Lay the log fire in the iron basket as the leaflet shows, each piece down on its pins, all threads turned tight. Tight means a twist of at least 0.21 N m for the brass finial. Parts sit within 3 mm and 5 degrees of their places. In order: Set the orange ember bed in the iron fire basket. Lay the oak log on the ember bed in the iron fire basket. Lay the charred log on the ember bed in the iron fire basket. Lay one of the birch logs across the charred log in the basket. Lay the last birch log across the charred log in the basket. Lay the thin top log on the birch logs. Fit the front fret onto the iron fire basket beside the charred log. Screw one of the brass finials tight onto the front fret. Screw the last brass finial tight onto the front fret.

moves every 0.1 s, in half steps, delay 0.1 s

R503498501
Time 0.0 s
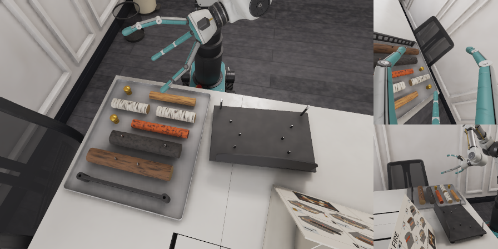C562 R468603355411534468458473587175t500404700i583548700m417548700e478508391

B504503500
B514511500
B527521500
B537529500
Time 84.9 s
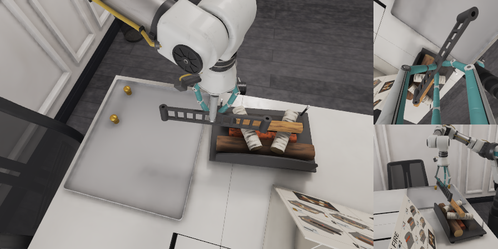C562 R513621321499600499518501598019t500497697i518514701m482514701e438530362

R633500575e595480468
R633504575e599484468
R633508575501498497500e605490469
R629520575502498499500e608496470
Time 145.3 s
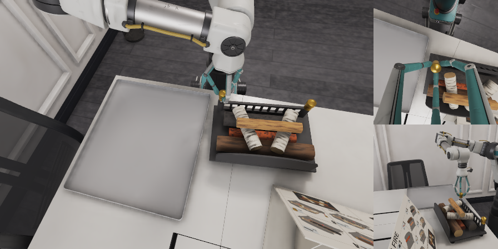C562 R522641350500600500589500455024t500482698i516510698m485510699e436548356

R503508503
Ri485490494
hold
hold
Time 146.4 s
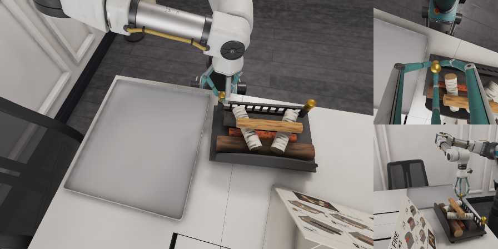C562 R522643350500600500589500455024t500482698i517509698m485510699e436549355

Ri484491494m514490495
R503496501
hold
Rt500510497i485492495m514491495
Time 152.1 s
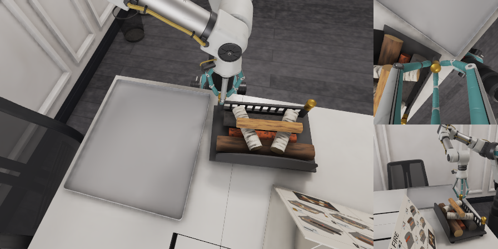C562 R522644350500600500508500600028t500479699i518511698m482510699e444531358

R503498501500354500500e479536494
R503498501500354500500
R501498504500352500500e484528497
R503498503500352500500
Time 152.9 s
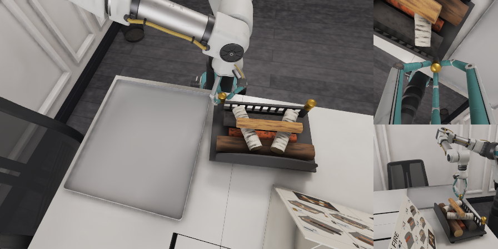C562 R522644350500600500400500499028t500480699i518510699m482510699e439541356

R503498503500354500500e487526498
R501498502500354500500
R503498501500352500500e487518500
R503498501500352500500
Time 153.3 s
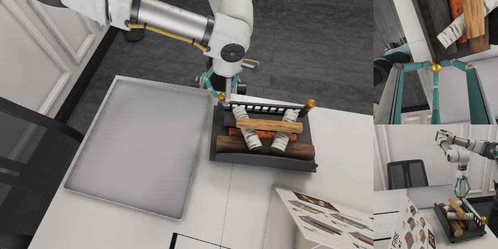C562 R522644350500600500429500429028t500480699i518510699m482510699e438545355

R503498501500352500500
R503498501500354500500e487522500
R501498502500354500500
R503498501500354500500e492516501
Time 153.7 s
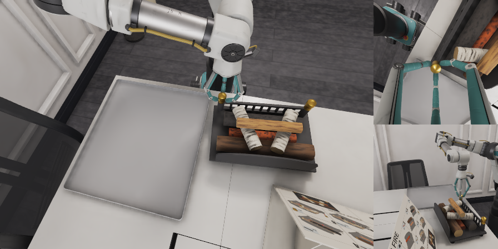C562 R522644350500600500500500400028t500480699i518510699m482510699e437548355

R503500503500354500500
R503500501500354500500
R503498501500360500500e492516501
R501498502500396500500
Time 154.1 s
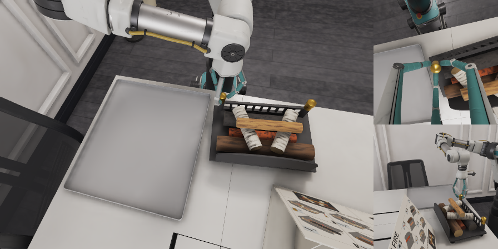C562 R522644350500600500563500422028t500480699i518510699m482510699e437550355

R503498501500438500500
hold
hold
hold
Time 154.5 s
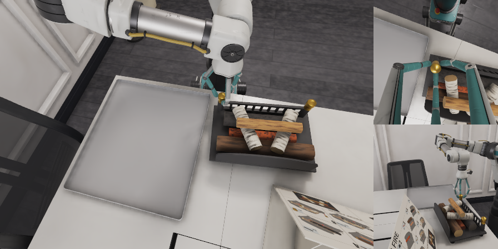C562 R522644350500600500590500457028t500480699i518510699m482510699e436551355

hold
R501498504500504500500t500501501i499500501m501499501
R501498504500514500500t500503501i497499501m503498501
R501498502500550500500t500504500m504498500
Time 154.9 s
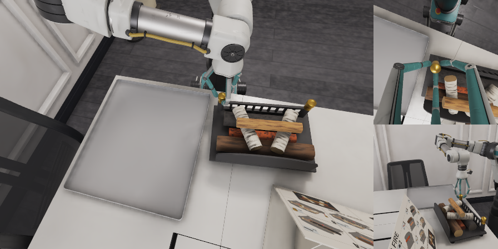C562 R522644350500600500591500458028t500480699i518510699m482510700e436551355

R503498501500590500500t500501500i499499500m503498499
R503498501500622500500t500505498i493496497m508495497e503488503
R503498501500638500500t500508497i488495495m511492495
R503498501500644500500t500505498i492498497m507494497
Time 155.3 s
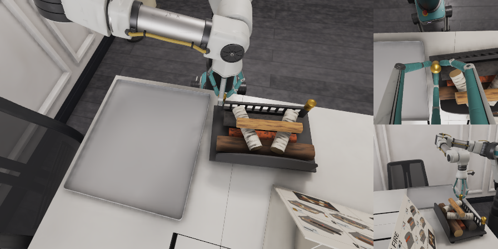C562 R522644350500600500563500422025t500481699i517508699m484510700e436551355

R503496501500646500500e502480506
R503496501500646500500m506494498
R503496501501648502500
R501498504501648502500e499482504
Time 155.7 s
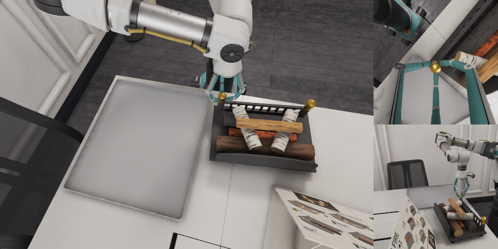C562 R522644350500600500491500400025t500481699i517509699m484510700e437547355

R501496502500648500500
R501496502498646501500
R501496504498646501500e502476508
R501496504500646500500
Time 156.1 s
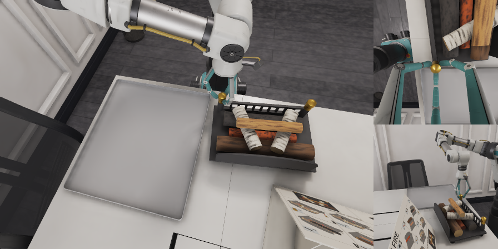C562 R522644350500600500423500436025t500481699i517509699m484510700e438545355

R503496501500648500500i492499498m506493497
R503496501500648500500e506474506
R503496503500648500500
R503496503500646500500
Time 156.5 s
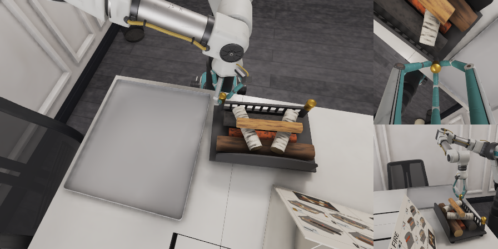C562 R522644350500600500400500509025t500481699i516509699m484509700e439541356

R503496503500646500500e508478506
R503496501500646500500t500506498i491497497m507493497
R503496503500648500500t500507498i490497497m508493497e509472508
R503496503500648500500t500505499i492498498m506494498
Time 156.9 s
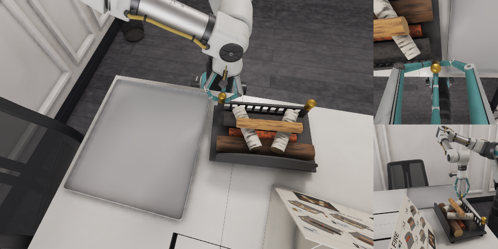C562 R522644350500600500435500576025t500481699i516509699m484510700e441537357

R503496503500648500500e511468509
R503496501500646500500
R503496501500646500500e512466511
R503496501500648500500
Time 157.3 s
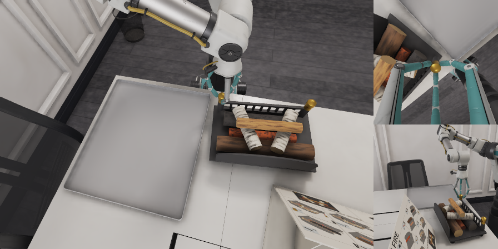C562 R522644350500600500508500600025t500481699i516509699m484509700e443532358

R503496501500648500500
R503496501500648500500e519462513
R503496501500646500500i494497498
R503496501500646500500
